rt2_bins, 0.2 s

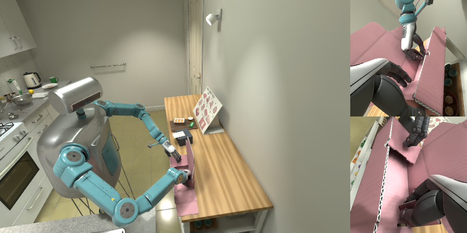R 555 -131 18, 18 -7 -98, 54 84 4, 0, tips 15 40 124, 20 52 124, 8 51 124. L 497 46 56, 27 -17 -95, -60 74 -30, 60, tips 15 -9 124, 21 -84 125, 4 -84 125. Base. Camera 454 -798 911, 7 85 -52, 99 -12 -6

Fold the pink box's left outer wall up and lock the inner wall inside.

0 128 128 128 128 128 128 255 128 128 128 128 128 128 128 128 128 135 128 125 143 151 129 98 128 128 128 128 128 128 128 128 128 128 128 128
